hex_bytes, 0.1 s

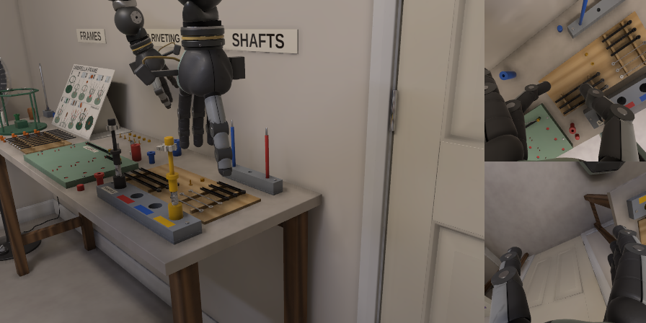R -55 191 634, 0 100 0, -33 0 94, 126, tips 0 -75 145, 23 74 147, 0 74 147, -23 74 147. L -220 227 1260, 34 94 9, 5 8 -100, 42, tips 0 31 145, 23 -101 131, 0 -29 147, -23 -102 129. Base. Camera 465, -1 32 95, 100 4 0

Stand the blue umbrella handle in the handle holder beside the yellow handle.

8008008008008008000008008008008008008008008008008008008007D76E086582E7FC773AA4800800800800800800800800800800800800800800800
